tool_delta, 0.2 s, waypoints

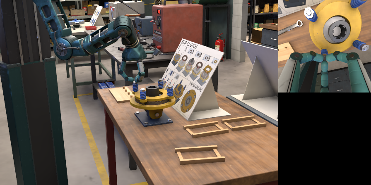R -29 380 1394, 0 100 -1, -50 -1 -86, 9, tips 0 -13 136, 11 7 137, -11 6 136. Base. Camera 529, -1 29 96, 100 4 0

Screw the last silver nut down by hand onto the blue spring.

R499500509501499481501t500500500i500500500m500500500 B499500500
